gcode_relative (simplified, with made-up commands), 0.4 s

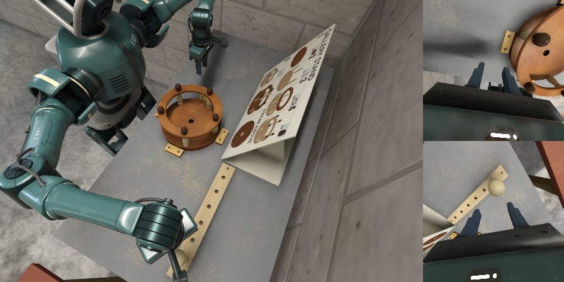R 542 -403 233, -2 0 -100, -47 -88 1, 58. L 297 210 151, -1 0 -100, 0 -100 0, 40. Base. Camera 637 -426 820, -20 45 -87, 90 44 2

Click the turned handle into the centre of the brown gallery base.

T1 G91 G1 X15.5 Y-24.0 Z-14.2 A0.1 B0.0 C-0.9 S58.4
